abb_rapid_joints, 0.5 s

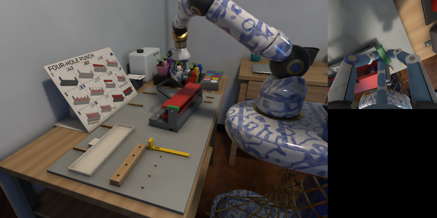R joints -10 53 -64 92 47 70 90, 480 -249 120, -7 1 -100, -89 -45 5, 14, tips 0 -15 145, 17 9 146, -11 4 146. Torso joints 521. Base. Camera 209 743 453, 32 -83 -45, -94 -34 -3
MoveAbsJ [-10.0,53.2,-63.9,91.8,47.4,70.4,89.7], vmax, fine, tool0;
g_MoveTo 14.2;
Set_thumb [0.0,-15.2,145.4];
Set_index [16.7,8.6,146.4];
Set_middle [-10.7,3.7,145.7];
Set_torso [520.9];
Set_base [0.0,0.0,0.0];

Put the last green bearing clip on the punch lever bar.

MoveAbsJ [-23.3,45.3,-73.8,108.2,39.6,71.2,91.2], vmax, fine, tool0;
g_MoveTo 0.0;
Set_thumb [0.0,-13.6,144.3];
Set_index [9.7,5.6,143.4];
Set_middle [-5.6,2.9,143.4];
Set_base [-0.1,0.2,0.0];
